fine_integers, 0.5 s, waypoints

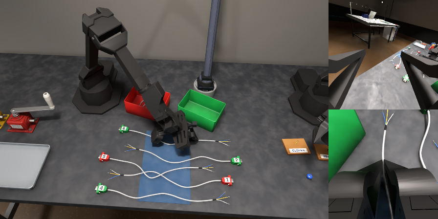R 267 -47 811, -8 61 -79, 99 14 0, 3. L 409 283 1002, 63 -77 -13, -75 -64 15, 66. Camera 770 -136 1561, -65 -4 -76, -6 100 1
26653,-4746,81128,-16988,-19497,-5790,253,40855,28322,100220,18409,-7046,14983,6600

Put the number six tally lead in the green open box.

26158,-5575,82493,-17527,-19258,-5128,0,40845,28319,100207,18411,-7046,14978,6600
